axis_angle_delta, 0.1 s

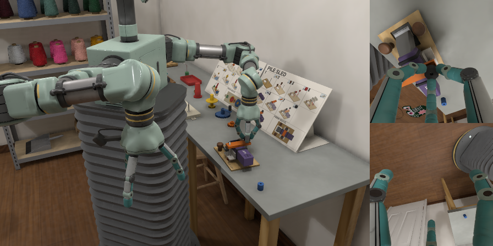R 327 -484 291, 0 0 -100, 0 100 0, 142, tips 0 -82 147, 71 41 147, -71 41 147. L 443 141 98, 0 0 -100, 75 66 0, 21, tips 0 18 145, 16 -9 145, -16 -9 146. Base. Camera 647 -1017 732, -34 83 -44, 93 37 -3

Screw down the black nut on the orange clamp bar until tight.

right position: 0.0 0.0 0.0
left position: 0.0 0.0 0.1; rotation: 0.00 0.00 -1.00 41.5; gripper: 0.6; thumb: 0.0 -1.4 -0.7; index: -1.8 1.0 -1.1; middle: 2.0 1.2 -1.1
base: 0.0 0.0 0.0
